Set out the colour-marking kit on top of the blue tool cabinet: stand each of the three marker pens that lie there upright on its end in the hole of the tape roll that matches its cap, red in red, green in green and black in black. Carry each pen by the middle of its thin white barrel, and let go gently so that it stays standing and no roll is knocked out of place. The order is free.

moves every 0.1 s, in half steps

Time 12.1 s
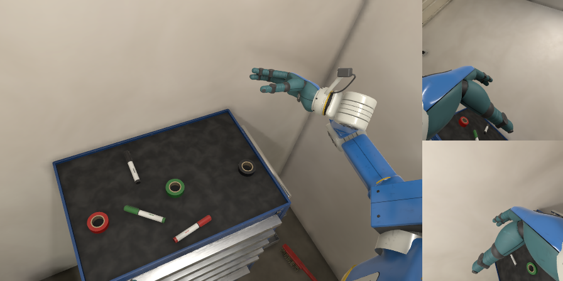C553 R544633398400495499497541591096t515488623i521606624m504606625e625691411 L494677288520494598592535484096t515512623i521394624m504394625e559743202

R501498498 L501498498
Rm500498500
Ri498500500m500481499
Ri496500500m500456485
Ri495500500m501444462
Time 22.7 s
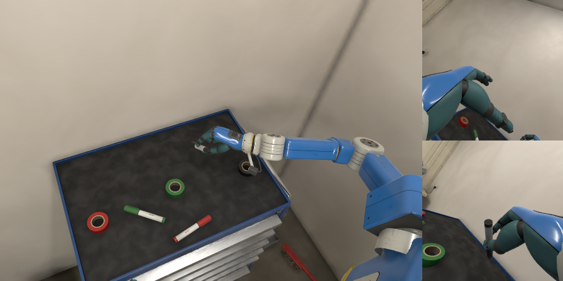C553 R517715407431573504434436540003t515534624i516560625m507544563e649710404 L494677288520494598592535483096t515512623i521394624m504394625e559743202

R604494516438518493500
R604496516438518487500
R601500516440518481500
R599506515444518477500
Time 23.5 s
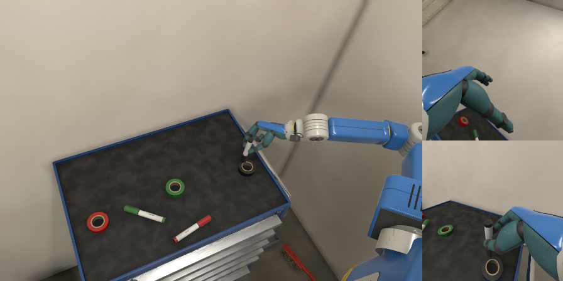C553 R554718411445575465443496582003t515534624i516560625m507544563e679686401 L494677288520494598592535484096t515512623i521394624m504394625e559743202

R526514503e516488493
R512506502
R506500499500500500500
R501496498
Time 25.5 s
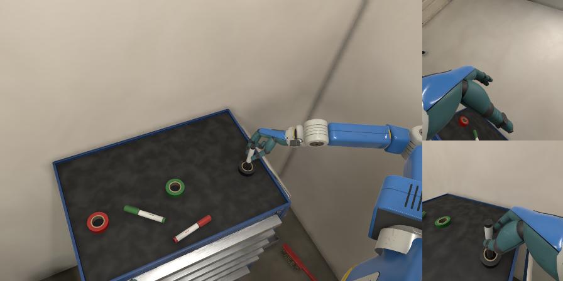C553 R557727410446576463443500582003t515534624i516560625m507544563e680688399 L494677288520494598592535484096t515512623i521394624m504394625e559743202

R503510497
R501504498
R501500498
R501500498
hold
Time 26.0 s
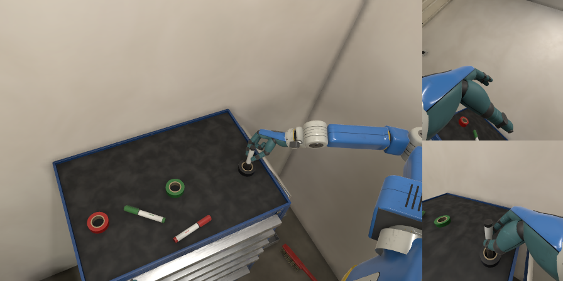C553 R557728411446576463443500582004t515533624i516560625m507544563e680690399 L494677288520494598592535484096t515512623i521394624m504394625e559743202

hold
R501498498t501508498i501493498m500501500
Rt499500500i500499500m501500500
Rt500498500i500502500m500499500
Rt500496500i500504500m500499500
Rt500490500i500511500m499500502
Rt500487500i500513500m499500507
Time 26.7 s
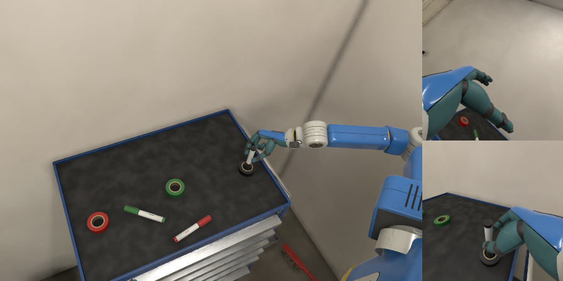C553 R557728411446576463443500583010t515529624i516565625m507543563e680690399 L494677288520494598592535484096t515512623i521394624m504394625e559743202

Rt500490500i500510500m500500508
Rt500495500i500504500m500499507
Rm500500505
hold
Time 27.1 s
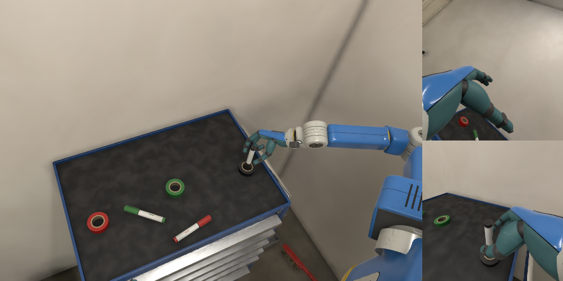C553 R557728411446576463443500582024t515519624i516574625m506543573e680690399 L494677288520494598592535484096t515512623i521394624m504394625e559743202

R506488499m500501502
R513476506
R525456513
R534432518
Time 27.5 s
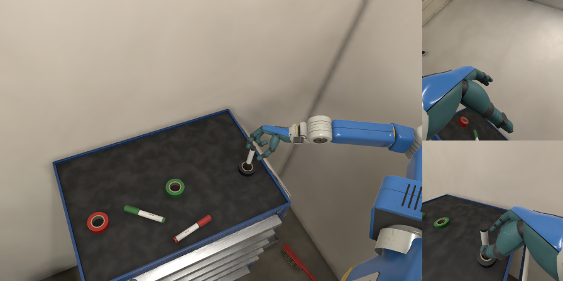C553 R560722413446576463444500583025t515519624i516574625m506544574e683686398 L494677288520494598592535483096t515512623i521394624m504394625e559743202

R523410506
R495398481e496460507
R462416445502498501500e471448523
R432450413e441430537
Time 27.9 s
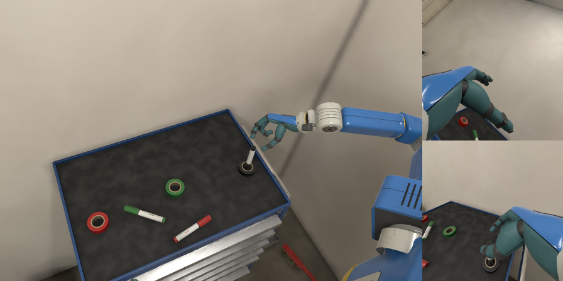C553 R558706407446576463443500582025t515519624i516574625m506544574e682678399 L494677288520494598592535484096t515512623i521394624m504394625e560743202

R428482409500498500500e431420536
R443496427e437424526
R461502447
R473502457
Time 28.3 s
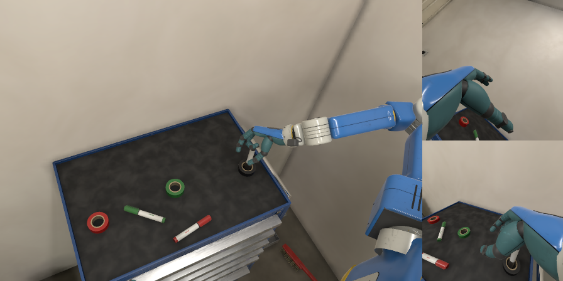C553 R547705395447576462442500582025t515519624i516574625m506544574e670663405 L494677288520494598592534484096t515512623i521394624m504394625e559743202

R475500461e459510518
R466506453e453578529
R448518431500498500500
R434528414
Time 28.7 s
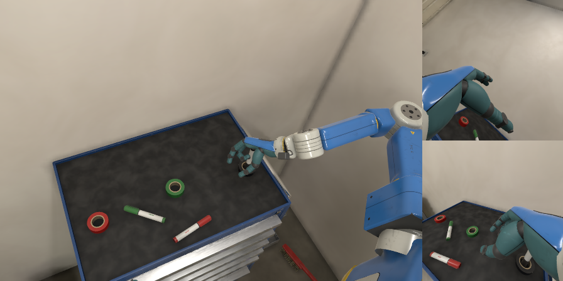C553 R538708383447576462442500582025t515519624i516574625m506544574e660674410 L494677288520494598592535484096t515512623i521394624m504394625e559744202

R424540403500496500500
R424556403
R432574413502498501500
R442586423502498501500
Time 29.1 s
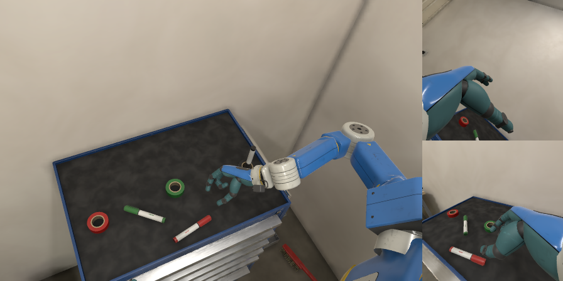C553 R525719367447576461441500581025t515519624i516574625m506544574e635699409 L494677288520494598592535484096t515512623i521394624m504394625e559744202

R456588440e444576464
R467580455
R480560473
R490540487
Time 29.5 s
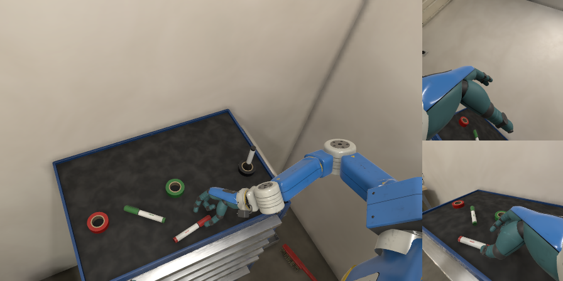C553 R517736357447576461440500580025t515519624i516574625m506544574e626713402 L494677288520494598592535484096t515512623i521394624m504394625e559743202

R497518495
hold
R503498500500498500500
hold
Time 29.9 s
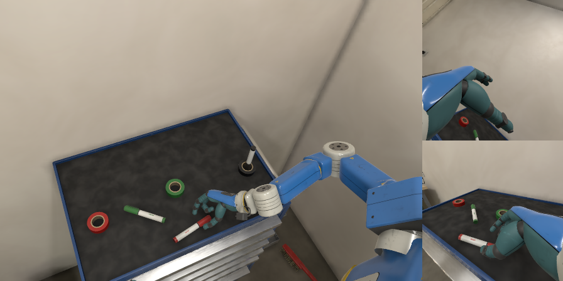C553 R516738356448576461440500580025t515519624i516574625m506544574e626714401 L494677288520494598592535484096t515512623i521394624m504394625e559743202

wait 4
R502496501
hold
hold
R503498500
hold
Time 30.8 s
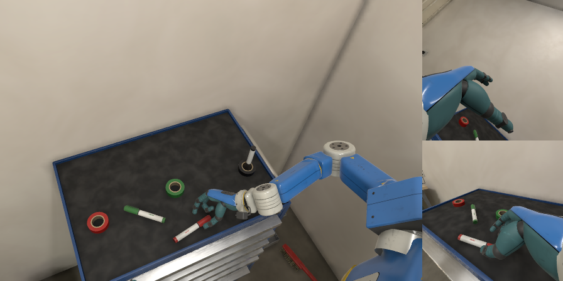C553 R516738357448576461440500580025t515519624i516574625m506544574e626714402 L494677288520494598592535484096t515512623i521394624m504394625e559743202

hold
R498500496t500505500i499496500
R492504491
R486510486i500496500
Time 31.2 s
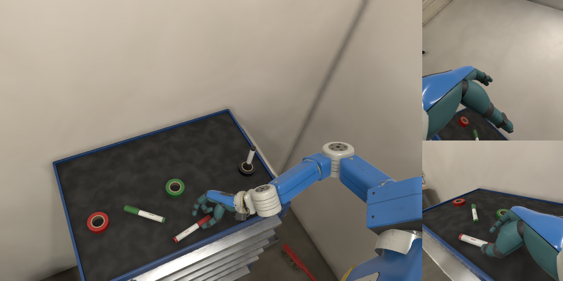C553 R515739356448576461440500580019t515523624i515571625m506544574e625715401 L494677288520494598592535484096t515512623i521394624m504394625e559743202

R483512483t500504500i500496500
R481514482t500502500
R482514485499500502500t501507499i501492499m500500498
R484516484t500502500i500497500m499500500
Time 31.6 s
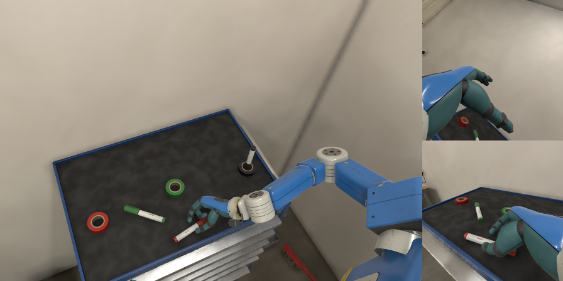C553 R511742353448575460440500580012t516527624i516565625m506544573e621718398 L494677288520494598592535484096t515512623i521394624m504394625e559743202

R486518486t500507498i501493498m500500499
R487518487t499498501i499503501m500500501
R489516488m500500501e485506490
R492510494i499504501
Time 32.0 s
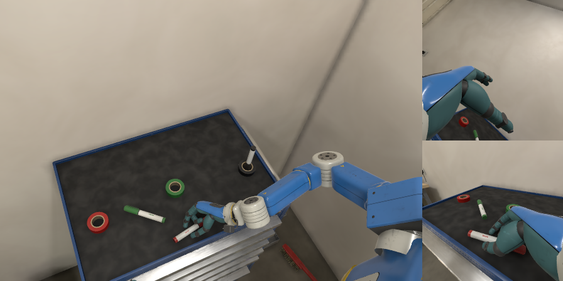C553 R508746350447575460440500580013t515527624i515567626m506543574e619721396 L494677288520494598592535484096t515512623i521394624m504394625e559743202

R495506496
hold
hold
R501502498t500507500i501495500
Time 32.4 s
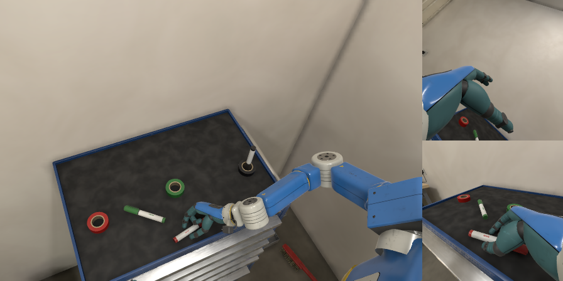C553 R508746350447575460440500580013t515527625i515567625m506544574e618721395 L494677288520494598592535484096t515512623i521394624m504394625e559743202

Ri500495500
Ri500495500
Rt499506500i500495500
Rt499506500i501494500
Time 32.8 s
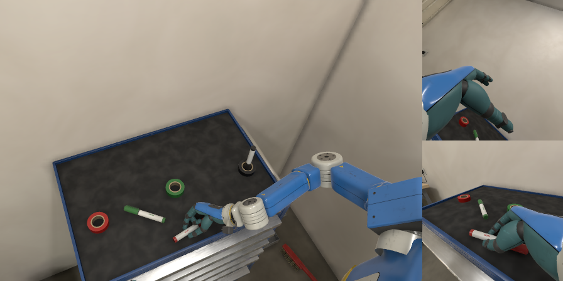C553 R508746350447575460440500580005t516532625i515562626m506544574e618721395 L494677288520494598592535484096t515512623i521394624m504394625e559743202

Rt499504499i501496499
Rt499509497i501491497m500500498
Rt500515494i502486494m500500497
Rt500517493i502485494m500500497
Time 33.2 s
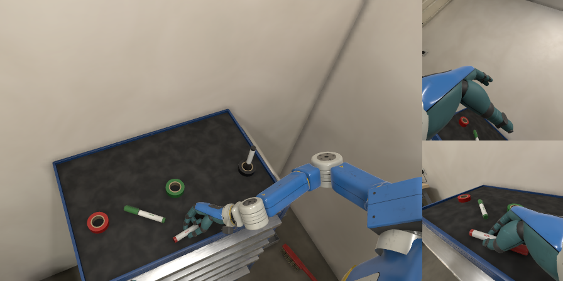C553 R508747350447575460440500580003t517534625i516560625m506544572e618721395 L494677288520494598592535484096t515512623i521394624m504394625e559743202

Rt500518494i503484495m500500497
Rm500500497
Rm500500497
Ri502484494m500500497
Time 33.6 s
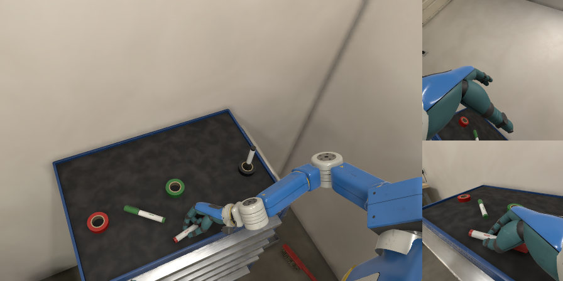C553 R508747350447575460440500580003t517534625i516560626m506544569e618721395 L494677288520494598592535484096t515512623i521394624m504394625e559743202

hold
R500496500m500500497
R497490500
R492478501502500501500
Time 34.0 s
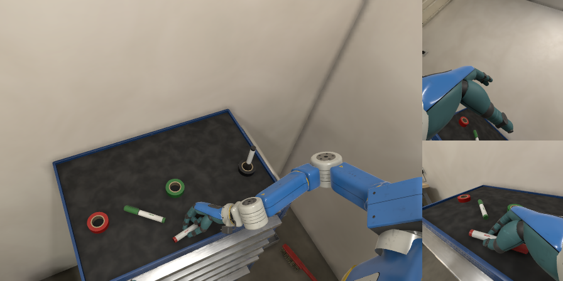C553 R507746350447575460440500580003t516534625i516560626m506544566e617721395 L494677288520494598592535484096t515512623i521394624m504394625e559743202

R484464500506496505500t501512496i502489496m500500497
R477454499515488513500t500508498i501493498
R469448500527480520500m500501498
R463448501536474525500
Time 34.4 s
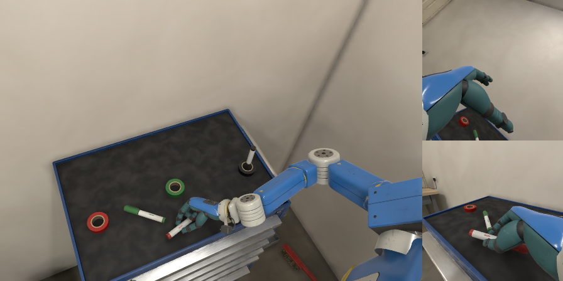C553 R503738350444575464435487575004t516534625i515561626m506544563e614718396 L494677288520494598592535484096t515512623i521394624m504394625e559743202

R457452501544470529500e483470514
R453458500548466530500e479468513
R448462501552466528500e475468511
R446468499552466525500e469470506
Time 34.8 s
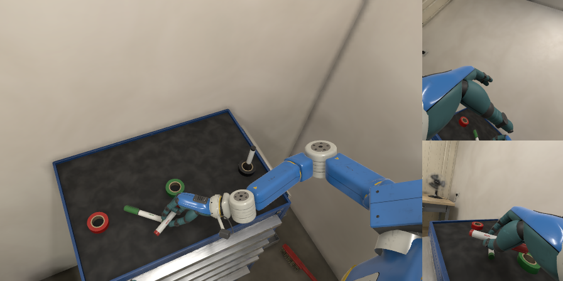C553 R491729351436573477426450544004t516534625i515561626m506545563e610712399 L494677288520494598592535484096t515512623i521394624m504394625e559743202

R443472500553468523500e466468503
R443478500554468519500t501510497i502490497
R440480500557468516500t501509498i501492498
R440484500558468512500t501510497i501490497
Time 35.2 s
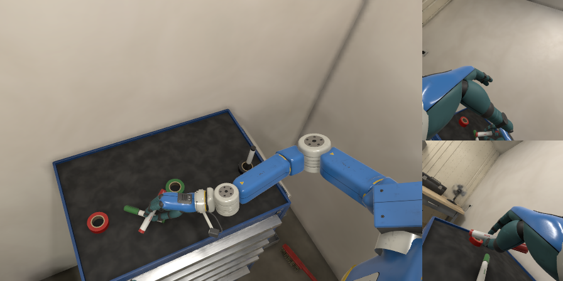C553 R479726351431571490428431504004t516534625i515561626m506545563e602704399 L494677288520494598592535484096t515512623i521394624m504394625e559743202

R438486500559470510500t501512496i502488496
R438490500559470507500t501513496i502487496
R438492500560470503500t501511496i502488496
R438494500562470500500t501513496i502487496
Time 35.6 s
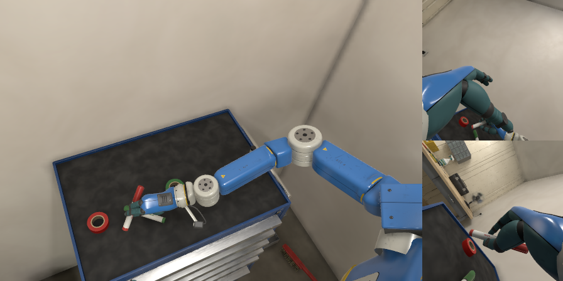C553 R465724352428570505435436460004t516534625i515561626m506545563e590693397 L494677288520494598592535484096t515512623i521394624m504394625e559743202

R438494500562470497500t501514495i502485495
R438496500562470494500t502516495i503484495
R438498500560472490500t502517494i503483494
R439502499560474487500
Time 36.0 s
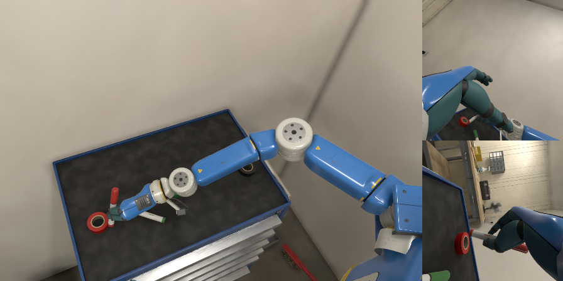C553 R452725353429568520444464425003t517534624i516560626m506545563e575675388 L494677288519494598592535484096t515512623i521394624m504394625e559743202

R439504501560474484500
R446508502552478484500
R455512501543482486500
R469514500527490489500
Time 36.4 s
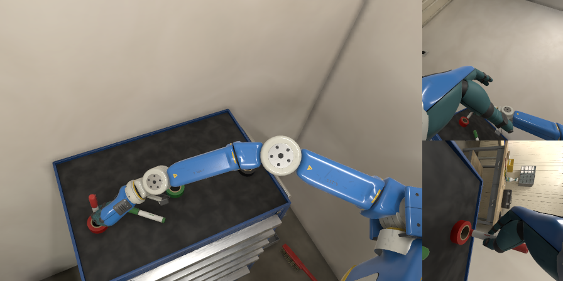C553 R441728353432566532455497411003t517535624i516560626m506545563e562666368 L494677288520494598592535484096t515512623i521394624m504394625e559743202

R483512502512496495500
R495506503504500498500t501514496i502486495
Rt500509498i501490497
Rt500507498i501492497
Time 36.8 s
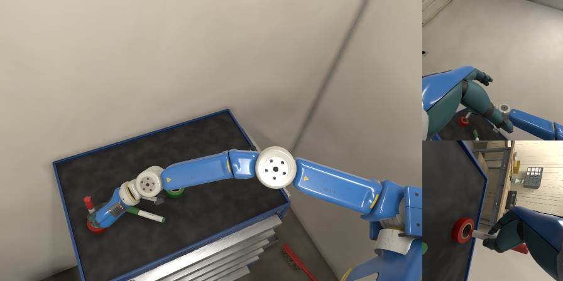C553 R439729353433566534456501410004t517534625i515560626m506545563e559669361 L494677288520494598592535484096t515512623i521394624m504394625e559743202

Rt500508498
hold
Ri501492498
hold
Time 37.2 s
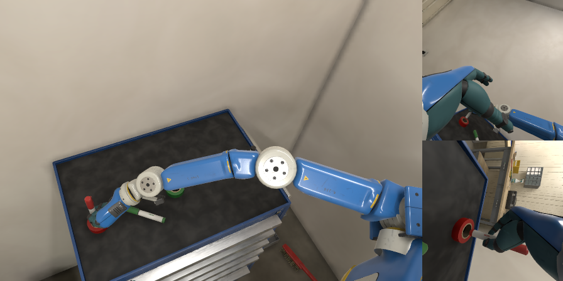C553 R439729353433566534456501410004t516533625i515561625m506545563e559669362 L494677288520494598592535484096t515512623i521394624m504394625e559743202

hold
hold
hold
R507502501
R508508499502500501500
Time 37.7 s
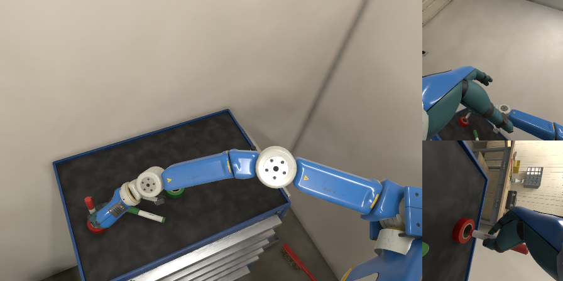C553 R439730353433566534456501410004t516534625i515561626m506545563e559669362 L494677288520494598592535484096t515512623i521394624m504394625e559743202

R508516499
R506522499503500500500
R503524500
R503520500
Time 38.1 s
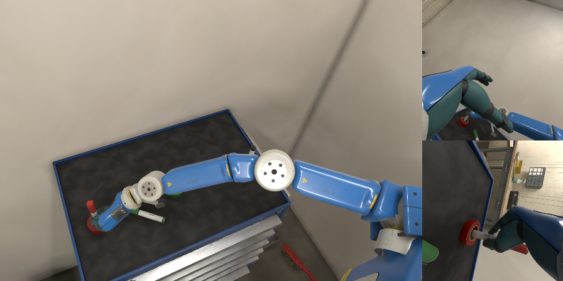C553 R440735353433566535456502410004t516534625i515561626m506545563e558672361 L494677288520494598592535484096t515512623i521394624m504394625e559743202

R504512501
R504508501
hold
hold
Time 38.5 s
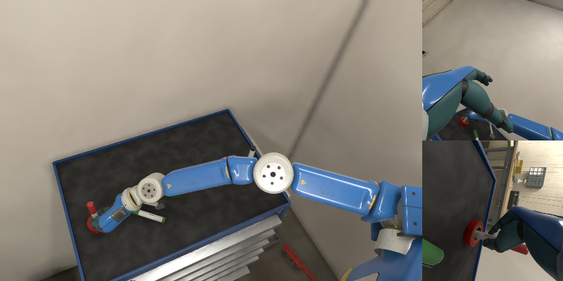C553 R440737353433565535456502410004t516534625i515561626m506545563e558674361 L494677288520494598592535484096t515512623i521394624m504394625e559743202

hold
Rt501506498i501494498
Rt500502499i500498499
Rt500499500i500501500
Rt500497500i500503500
Rt500495500i500505500
Rt500484499i500515499m500498503
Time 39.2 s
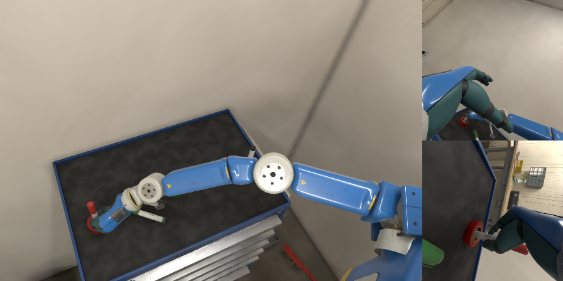C553 R440737353433566535456502410008t516531625i515563626m506545563e558674361 L494677288520494598592535484096t515512623i521394624m504394625e559743202

Rt499488500i499511500m500497505
Ri500507500m500499509
hold
Rm500501506
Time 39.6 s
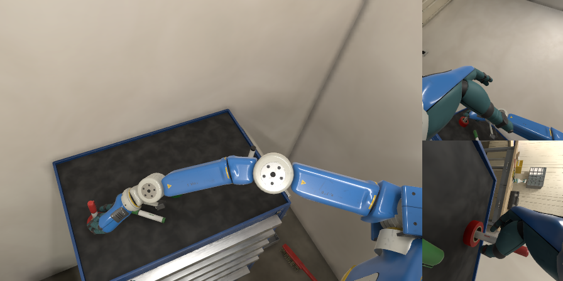C553 R440737353433566535456502410025t515519625i515575625m506543571e558674361 L494677288520494598592535484096t515512623i521394624m504394625e559743202

Rt500501500
hold
hold
hold
